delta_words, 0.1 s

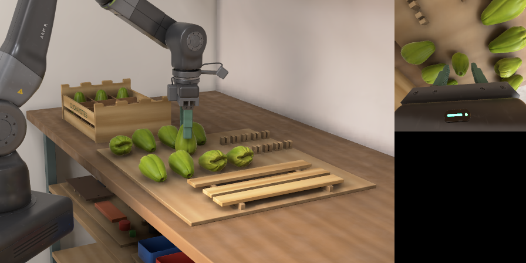R -24 432 1558, -1 100 0, 15 0 -99, 53. Camera 505, 0 27 96, 100 -1 0

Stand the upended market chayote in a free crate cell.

R down 2 ccw 16 close 2
